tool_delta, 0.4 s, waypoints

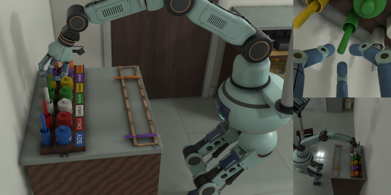R -340 625 1030, -48 88 -3, 19 7 -98, 27, tips 0 -22 147, 19 11 147, -19 11 147. Base. Camera 776, 2 57 82, 100 -4 0

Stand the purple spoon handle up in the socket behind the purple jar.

R510519486483493570501i500500500m500499500
